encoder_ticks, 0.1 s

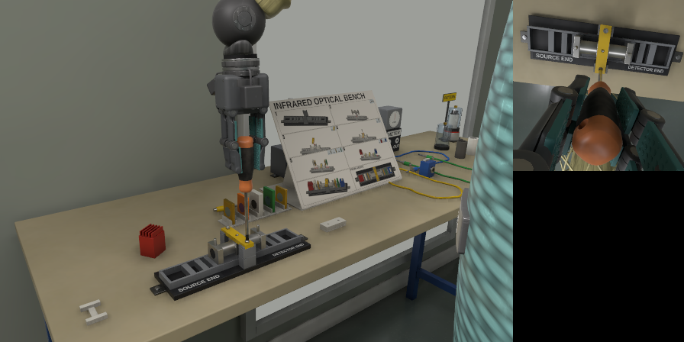R joints 154 40 11 129 122 47 79, 544 -309 224, -6 4 -100, -61 -80 0, 30. Torso joints 778. Camera 213 300 433, 43 -85 -32, -89 -45 0
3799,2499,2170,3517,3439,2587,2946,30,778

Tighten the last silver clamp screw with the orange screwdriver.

3818,2455,2121,3523,3502,2520,3185,21,777
